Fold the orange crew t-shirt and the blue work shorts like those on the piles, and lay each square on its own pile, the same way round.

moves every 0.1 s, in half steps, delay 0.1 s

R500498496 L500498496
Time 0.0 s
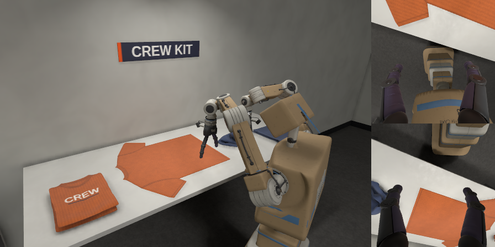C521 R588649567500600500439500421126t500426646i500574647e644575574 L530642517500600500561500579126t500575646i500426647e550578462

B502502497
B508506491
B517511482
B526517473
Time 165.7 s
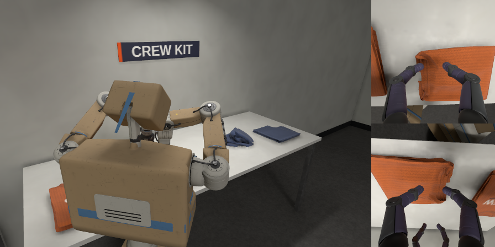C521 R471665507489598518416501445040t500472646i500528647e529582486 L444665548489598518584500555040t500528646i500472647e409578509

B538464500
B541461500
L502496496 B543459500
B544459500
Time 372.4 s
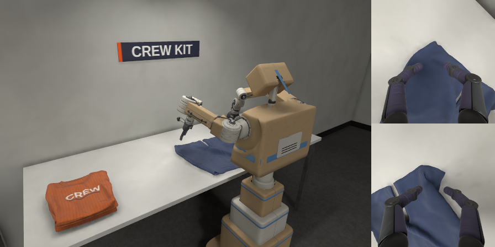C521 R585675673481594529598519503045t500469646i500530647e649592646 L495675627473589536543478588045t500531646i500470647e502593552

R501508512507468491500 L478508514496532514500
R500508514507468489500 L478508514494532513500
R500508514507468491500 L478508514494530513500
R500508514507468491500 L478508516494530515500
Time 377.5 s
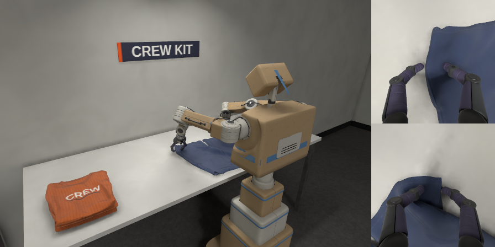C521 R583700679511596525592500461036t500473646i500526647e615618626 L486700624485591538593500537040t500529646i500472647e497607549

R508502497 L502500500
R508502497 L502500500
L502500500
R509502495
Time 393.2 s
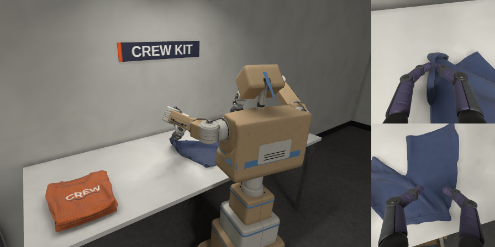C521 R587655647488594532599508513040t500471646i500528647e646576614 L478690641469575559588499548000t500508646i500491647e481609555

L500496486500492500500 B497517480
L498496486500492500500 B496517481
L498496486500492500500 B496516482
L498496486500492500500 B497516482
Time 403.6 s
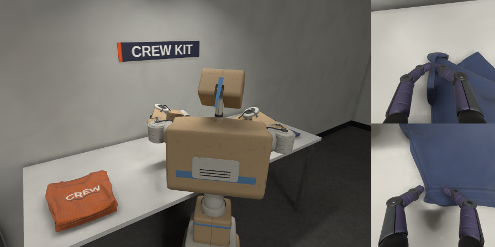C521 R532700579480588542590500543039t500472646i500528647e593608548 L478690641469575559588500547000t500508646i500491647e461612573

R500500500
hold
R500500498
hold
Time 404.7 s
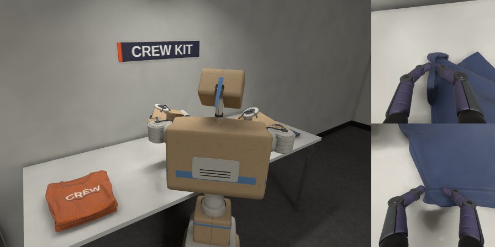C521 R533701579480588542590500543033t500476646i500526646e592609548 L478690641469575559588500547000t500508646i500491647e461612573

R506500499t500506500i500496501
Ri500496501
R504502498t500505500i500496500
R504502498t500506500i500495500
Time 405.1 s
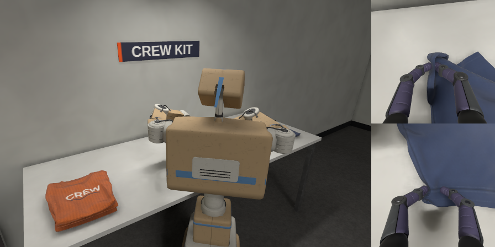C521 R533701579480588543590500543023t500482646i500522647e593609549 L478690641469575559588500547000t500508646i500491647e461612573

R504502498t500506500i500495500
R506500499t500505500
R506502499t500506499i500495500
R506502499t500506499i500495500
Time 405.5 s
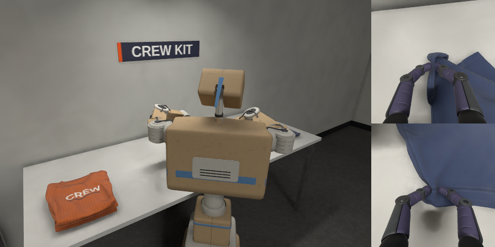C521 R534701580480588543590500543014t500488647i500518647e594609549 L477690641469575559588500547000t500508646i500491647e461612573

R506502499t500506499i500495500
R508502501t500501500i500495500
Rt500499500i500495500
Ri500495500
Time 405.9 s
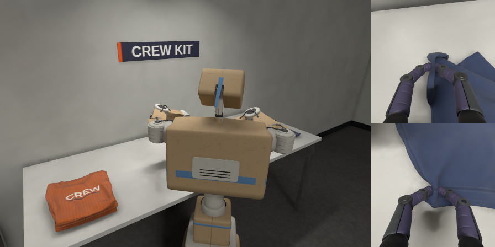C521 R535701580480588543590500543006t500492646i500515646e595609549 L478690641469575559588500547000t500508646i500491647e461612573

Ri500495500
Ri500495500
Rt500511495i500486494
Rt500522489i500472484
Rt500529482i500462473
Ri500463475
Rt500527483
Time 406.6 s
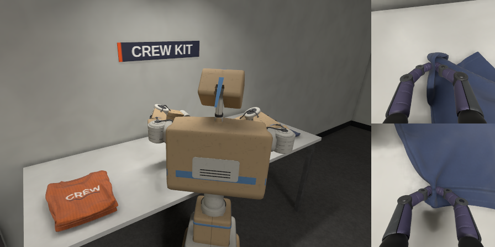C521 R535701580479588542590500543001t500492645i500510646e595609549 L477690641469575559588500547000t500508646i500491647e461612572

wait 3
R504494496498500502500 L504482500
R506488497498500504500 L507468505502500498500
R510478499495500507500 L513450510502500496500
R512472499495500509500 L515444510503498494500
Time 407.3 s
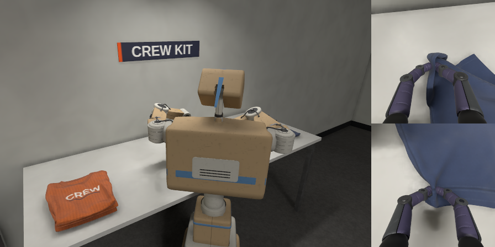C521 R535700580478588541590502543001t500493645i500510646e596608549 L478687642470574559588498547000t500508646i500491647e461610573

R512468499495500509500 L520436514503498494500
R514468500495500509500 L524438515503498494500
R516468502495500509500 L528442515503500494500
R516470502495498507500 L530444516503500492500
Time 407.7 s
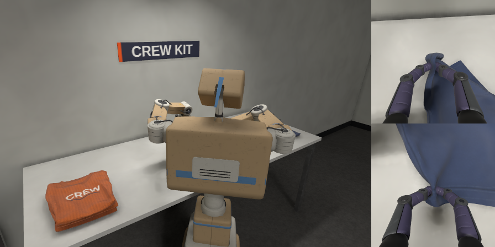C521 R538694581472588538590510543001t500493645i500510646e603605549 L483675646472575560587494548000t500508646i500491647e463604573

R516472502495498507500 L534448516505500493500
R516470502495500507500 L538448519505502493500
R520472504495500505500 L542452519505502493500
R520474504495500505500 L542454517505502493500
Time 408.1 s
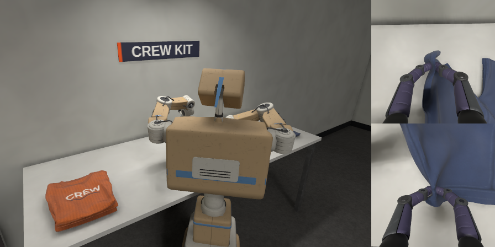C521 R541689582468588535589516543001t500493645i500510646e611602549 L490665650477575562587488547000t500508646i500491647e467599572

R518476504497500506500 L543460515505502495500
R516478502498500504500 L541466515503500494500
R514482502498500504500 L533474512502500496500
R510488501 L523482507502500496500
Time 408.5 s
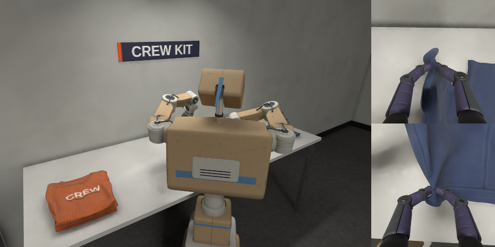C521 R544684583465588533588519543001t500493645i500510646e616599548 L498658654480574564587483547000t500508646i500491647e475597571

hold
L502494496
L498496496
hold
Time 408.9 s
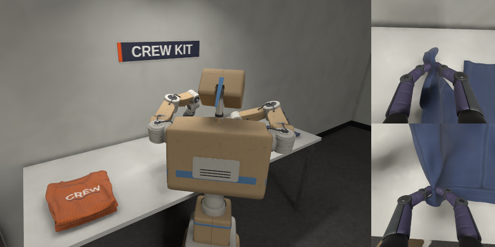C521 R545684583464588532588520543001t500493645i500510645e618599548 L501656655481574564587482546000t500508646i500491647e478596571

hold
hold
hold
hold
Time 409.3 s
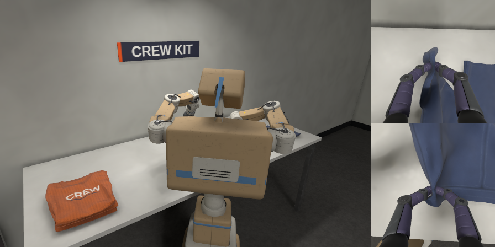C521 R545684583464588532588520543001t500493645i500510646e618599548 L501656655481574564587482546000t500508646i500491647e478596571

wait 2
B502499499
B507494494
R502496498 B514487487
B522480480
B529474474
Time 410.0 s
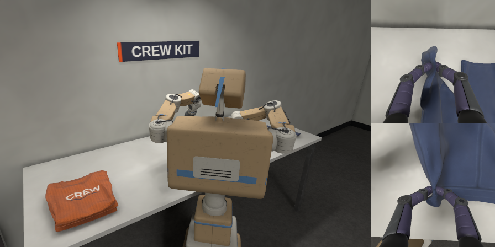C521 R549683585465588533589520541001t500493645i500510646e622599549 L506656658483574565588481545000t500508646i500491647e483596574

B535470470
B537468468
B537467467
B536467467
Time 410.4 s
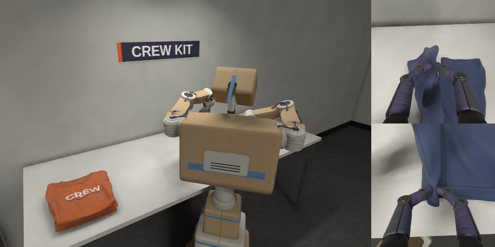C521 R572684595467588536592520534001t500493645i500510646e641599552 L535657671487574566591482538000t500508646i500491647e504596589

B532471472
B526477477
B519483483
B510491491
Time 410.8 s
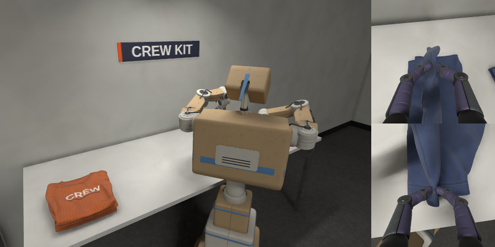C521 R595683602470587538594521526001t500493645i500510646e660599554 L565656681493574567594482530000t500508646i500491647e527596602

hold
hold
hold
hold
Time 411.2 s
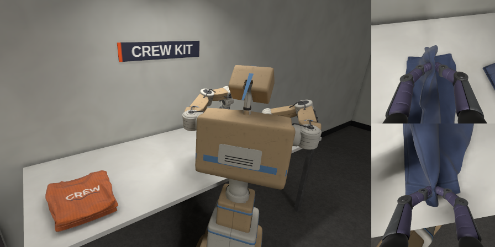C521 R599683603471587539595520525001t500493645i500510646e664598554 L570656682494574567594482528000t500508646i500491647e531596604

hold
hold
hold
hold
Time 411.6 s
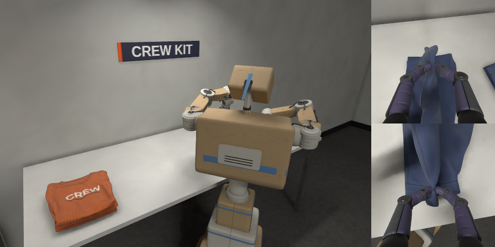C521 R599683603471588539595520525001t500493645i500510646e664599554 L570656683494574567594482528000t500508646i500491647e531596604

hold
hold
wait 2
R498498496 L497496494 B501499500
R495498495 L493496493 B502498500
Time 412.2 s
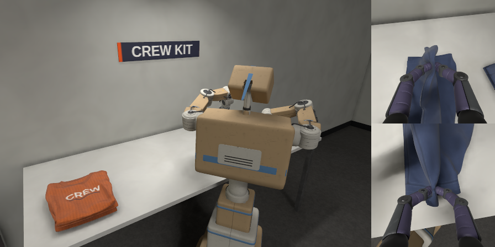C521 R599683603471588539595520525001t500493645i500510646e664599554 L570656682494574567594482528000t500508646i500491647e531596604

R493498493 L491498491 B504497500
R489496491 L487498488 B505496500
R485496488 L486496486 B507495500
R484496486 L482496486 B508494500
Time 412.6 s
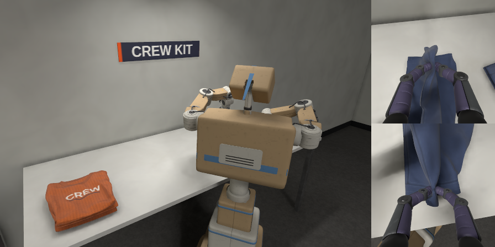C521 R599683603471588539595520525001t500493645i500510646e665599555 L570656682494574567594482528000t500508646i500491647e530596606

R482496484 L480496484 B509493500
R480498484 L478496483 B510493500
R476496481 L476496481 B511492500
R474498481 L474498481t500483492i500523488 B512491500
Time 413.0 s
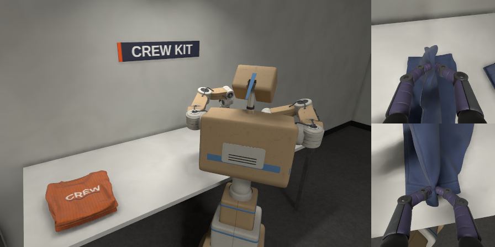C521 R599683603471588539595520525001t500493645i500510646e666599559 L569656682494574567594482528000t500508646i500491647e528595610

R474498481 L472498481t500485493i500521489 B513490500
R472498481 L472496479t500483492i500523488 B514490499
R472496479 L472496479t500485493i500521489 B514490499
R472496479 L472496479t500483492i500523488 B514490500
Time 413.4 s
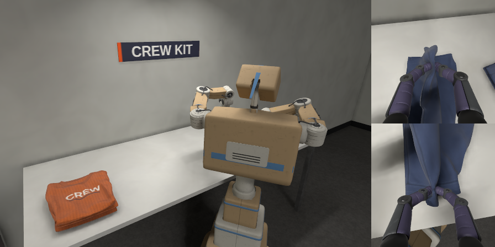C521 R599683603471588539595520525001t500493645i500510646e667599564 L570656682494574567594482528000t500508647i500491647e526594614

R470496478 L470496478t500481490i500527485 B514490500
R470498478 L471496476t500485493i500521489 B514489500
R474498479 L474498479t500484492i500523488 B513490500
R474496479 L472496479t500485493i500521489 B513490500
